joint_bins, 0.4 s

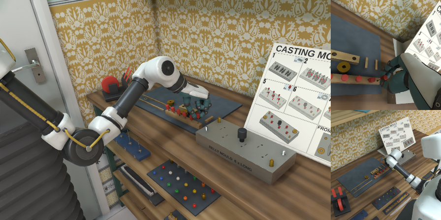R joints 20 18 98 -2 -81 30, 532 -388 65, 4 -3 -100, 86 -52 5, 7, tips 15 35 124, 24 57 126, 6 58 125, -10 41 61, -21 40 55. Torso joints 332. Base. Camera -99 -854 522, 63 61 -48, 65 -75 -10

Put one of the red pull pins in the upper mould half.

125 160 153 145 94 158 0 128 128 128 128 128 128 128 128 128 128 128 128 128 128 128 128 128 128 128
